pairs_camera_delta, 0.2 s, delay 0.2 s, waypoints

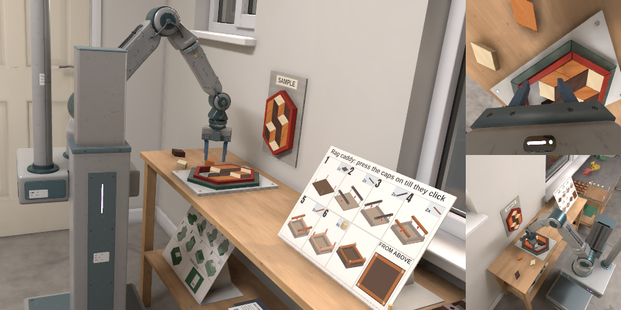R -70 10 1841, -9 96 28, 100 9 0, 57. Base. Camera 585, 9 -96 -27

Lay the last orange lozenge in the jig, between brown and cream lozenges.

position x=-16 y=-27 z=+95 rotation rx=+0.4 ry=-3.6 rz=-1.1 | base forward=+1 left=+0 turn_left=+0.0
